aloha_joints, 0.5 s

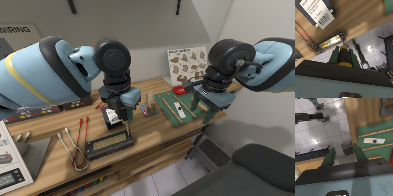R joints 133 71 -85 132 -72 101 -27, 354 -302 191, 0 0 -100, 100 -1 0, 55. L joints 125 6 -79 92 99 -101 -132, 435 -40 198, -1 0 -100, -64 -77 0, 29. Torso joints 406. Base. Head -21 39. Camera 194 -31 472, 72 -28 -63, -36 -93 0
[2.187, 0.108, -1.386, 1.605, 1.736, -1.768, -2.306, 0.26, 2.324, 1.240, -1.482, 2.304, -1.251, 1.769, -0.464, 0.50, 0.406, 0.000, 0.000, 0.000, -0.368, 0.684]

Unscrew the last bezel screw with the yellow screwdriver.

[2.173, 0.108, -1.390, 1.610, 1.723, -1.764, -2.349, 0.00, 2.324, 1.240, -1.483, 2.303, -1.252, 1.769, -0.465, 0.50, 0.406, 0.000, 0.000, 0.000, -0.369, 0.684]
